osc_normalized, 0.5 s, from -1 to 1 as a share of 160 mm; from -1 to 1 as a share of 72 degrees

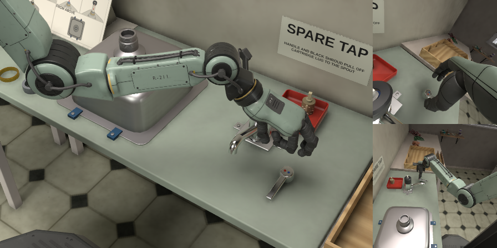R 460 -537 108, 15 -5 -99, 22 -97 8, 68, tips 20 12 149, 31 99 150, 8 100 150, -14 48 80. Camera -339 -881 974, 57 45 -69, 61 -79 -1

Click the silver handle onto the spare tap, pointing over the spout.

[-0.064, -0.075, -0.213, -0.012, -0.025, 0.004, -0.18, 0.000, 0.000, 0.000, 0.000, 0.000, 0.000, 0.000, 0.000, 0.000, 0.000, 0.000, 0.000]
